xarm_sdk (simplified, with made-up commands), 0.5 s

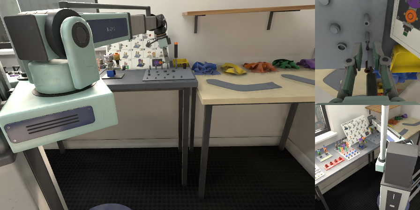R 632 463 914, 19 -10 -98, 48 88 0, 19. Base. Camera 68 -543 1161, 39 81 -44, 89 -45 -5
arm.set_servo_cartesian([631.6, 462.6, 913.9, 179.7, 12.2, 151.3])
arm.set_gripper_position(168)
base.move(0.0, 0.0, 0.0)

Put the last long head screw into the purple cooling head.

arm.set_servo_cartesian([631.6, 462.6, 915.0, 179.7, 12.1, 151.3])
arm.set_gripper_position(0)
